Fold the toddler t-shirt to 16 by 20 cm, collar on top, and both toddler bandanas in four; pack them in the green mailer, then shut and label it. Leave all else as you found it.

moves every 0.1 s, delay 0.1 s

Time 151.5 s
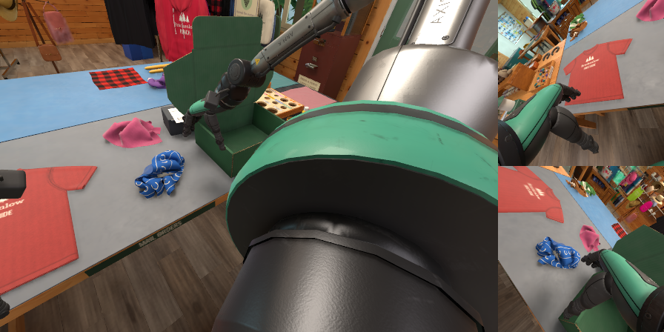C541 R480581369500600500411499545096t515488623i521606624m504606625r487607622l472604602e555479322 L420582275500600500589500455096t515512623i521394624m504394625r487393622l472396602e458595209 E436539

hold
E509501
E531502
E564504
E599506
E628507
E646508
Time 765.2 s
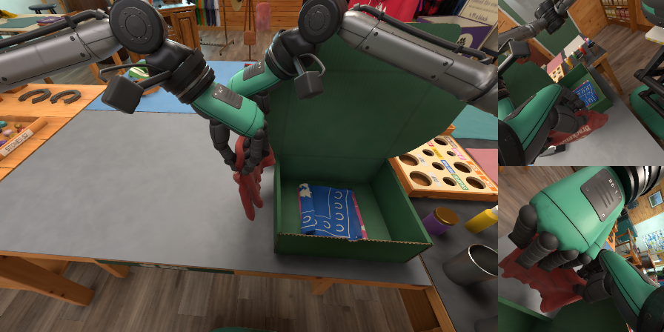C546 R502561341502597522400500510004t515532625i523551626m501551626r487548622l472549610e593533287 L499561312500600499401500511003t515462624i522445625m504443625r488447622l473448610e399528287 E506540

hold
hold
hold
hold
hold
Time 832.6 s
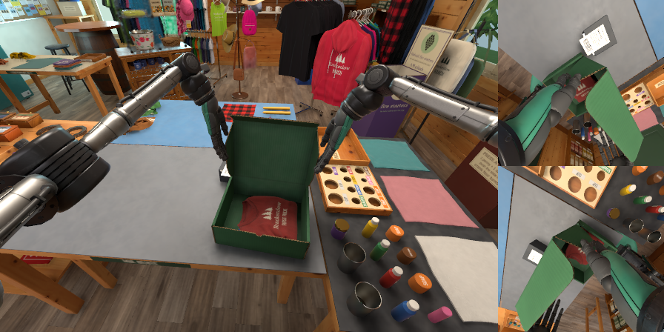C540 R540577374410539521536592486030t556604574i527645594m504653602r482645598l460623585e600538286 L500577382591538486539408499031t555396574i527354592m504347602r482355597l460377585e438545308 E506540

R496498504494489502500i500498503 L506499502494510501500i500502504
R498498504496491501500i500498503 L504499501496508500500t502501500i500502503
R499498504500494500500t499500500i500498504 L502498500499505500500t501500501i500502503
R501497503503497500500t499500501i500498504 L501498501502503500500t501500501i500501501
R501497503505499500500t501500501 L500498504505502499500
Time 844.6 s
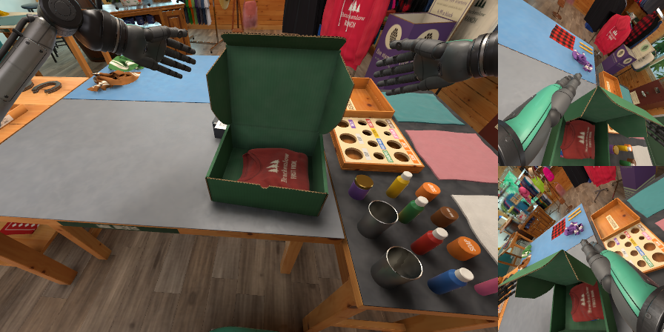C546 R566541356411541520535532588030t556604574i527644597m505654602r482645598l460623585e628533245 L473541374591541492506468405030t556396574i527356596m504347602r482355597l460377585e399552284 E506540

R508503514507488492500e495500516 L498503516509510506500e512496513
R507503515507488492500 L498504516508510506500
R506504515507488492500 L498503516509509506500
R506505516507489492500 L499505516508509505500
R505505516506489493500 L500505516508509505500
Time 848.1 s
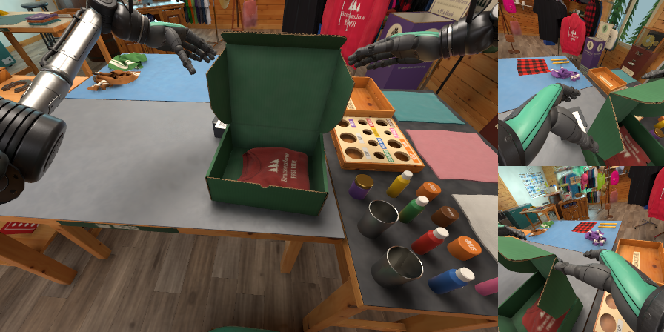C546 R572549376426567493490500600082t550516624i521610622m504617624r486621616l468613596e610535273 L472550395571567476468500405096t515512623i521394624m504394626r487393622l472396602e426539303 E506540

Rt467471499m500490502r501486505
Rt488490497l502495503
Rt495502500i500498501m500496500r500495501l502495504 Lt500498501i500507502m500503500r500503500l500502501
R499500499t498511501i500493501m500491500r500491500l502492505 L500500498t500492501i500512501m500508499r500508500l500506503
R499501498499500500500t499515501i500488501m500488500r500487500l501491505 L500501497t500488501i500515501m500511500r500512500l500508504
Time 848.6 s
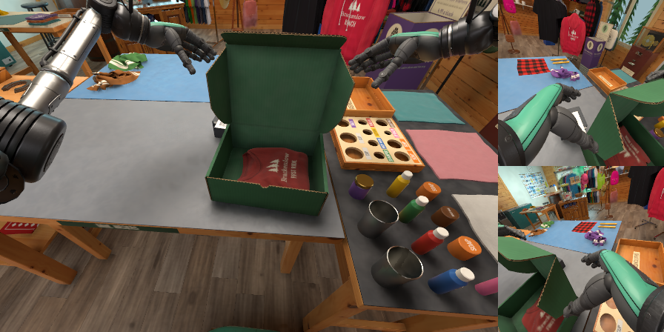C546 R572550376426567493490500600088t515497625i521600626m504601625r487601622l472601604e610536273 L472550395571567476468500405091t515508624i521404626m504399625r487399622l472400604e425539302 E506540

R498501498t500512500i500488500m500488500r500488500 L501501496499500500500t500487501i500510500m500512500r500512500
R498500498t500510500i500489500m500488500r500488500l500493503 L502500497i500511499m500512500r500512500l501505502
R497500498t500504500i500489500m500488500r500488500l500493503 L503500497i500509500m500512500r500512500l501507503
R497501499499500500500t500506500i500496500m500495500r500495500l500491502 L502501497t500497498i500504500m500506500r500505500l500512503
R496501499i500496500m500495500r500495500l501492501 L503501497499500500500t500492499i500502500m500505500r500505500l500510502
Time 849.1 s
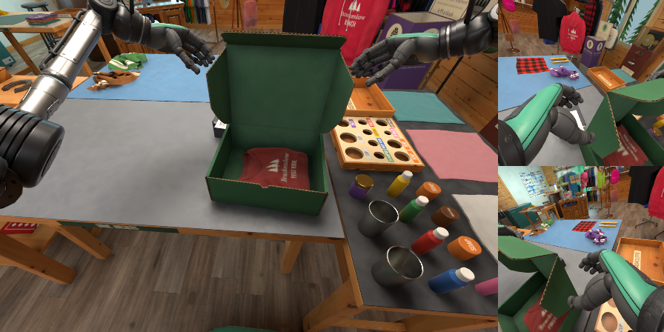C546 R571550376426567492490501600060t515510625i521584626m504585625r487584621l472587609e611536273 L473551393571566476468499405064t515495625i521417625m504415625r487415622l472414610e424541302 E506540

R495500499499500500500i500497500m500497500l500494500 L503501497t500498500i500503500m500501500
R496501499t500502500i500498500m500498500l500498500 L504501497t500487500i500509499m500506499
R496501500t500513498i500493499m500496499 L504500498499500501500t500497500i500501500m499502500
R495501500t500503500i500498500m500499500 L505500498t500490499i500503500m500503500
R493500500t500498500i500501500 L506500498t500502500i500495501m500499501
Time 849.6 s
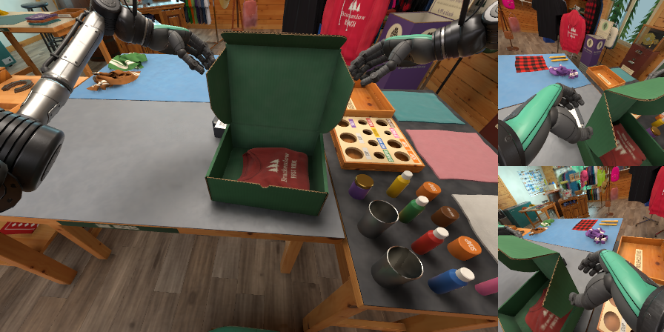C546 R568551375426567491490502600047t515518624i521579625m504581625r487582621l472584609e611536273 L475551392570567474468498405048t515484624i521422625m504420625r487418622l472416609e424542301 E506540

R493500501 L507502498i500497500m500499500
R492500501 L508501498
R491500501 L509501498
R491501501 L509500498
R491500501e499497501 L509500497
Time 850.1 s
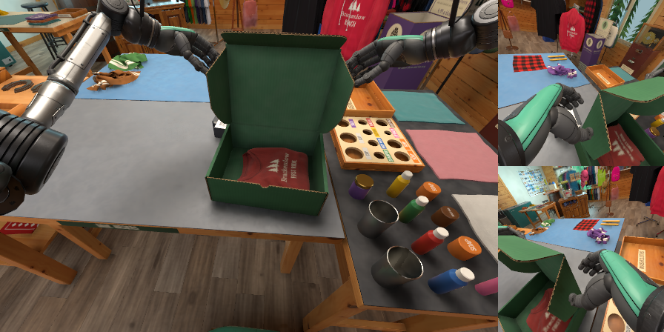C546 R564551376426567491490502600053t515513624i521581625m504581625r487582621l472584609e610536274 L480551391570567475468497405054t515487625i521419625m504419625r487418622l472416609e424543301 E506540

R491501501 L508500497
R492500500 L507500498
R492501500 L507500498500501499500
R493500500 L507501497
R493500500499499500500 L507501497500502500500
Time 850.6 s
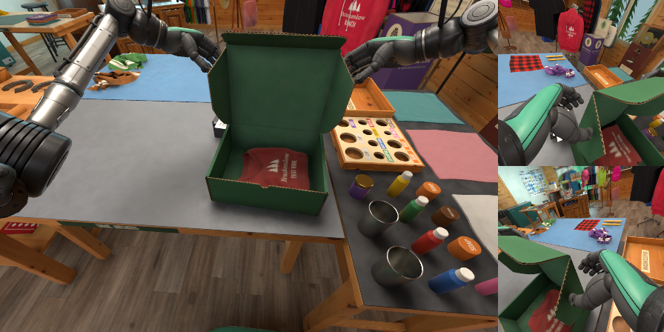C546 R560552377426567491490502599054t515513624i521581625m504581625r487582621l472584609e609536274 L483552390570566474467498406054t515488625i521419625m504419625r487418622l472416609e424545301 E506540

R494501499 L507500497
R493500499500499500500 L507499497
R494500499 L507500497500501500500
R494500499 L506500497
R494500499 L506500497
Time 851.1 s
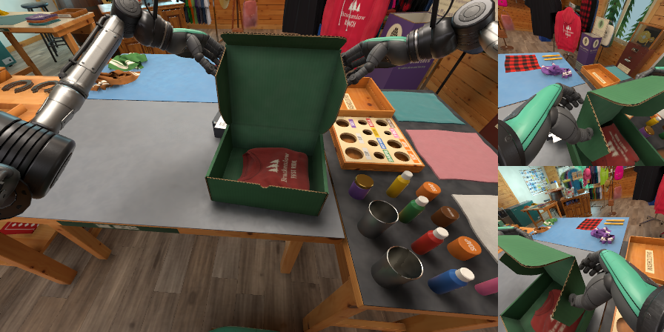C546 R558552376426567490489502599054t515512624i521581625m504581625r487582621l472584609e609536275 L486552389569566472465498406054t515488625i521419625m504419625r487418622l472416609e425545301 E506540

R494500500 L506500498
R494500500 L506499498
R494499500 L506499498
R494500499 L505500497t501500499
R494499499 L505500497
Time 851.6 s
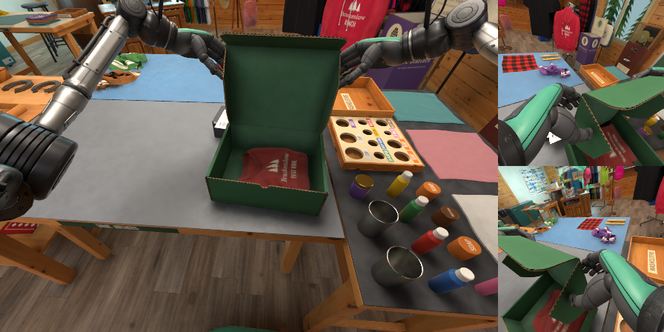C546 R555552376426567490489502599054t514512624i521581625m504581625r487582621l472584609e608536275 L489552388569566472465498406054t514488624i521419625m504419625r487418622l472416609e425546301 E506540

R495500500 L505500498
R495499500 L505499498
Rt502500500
Lt502500501
hold
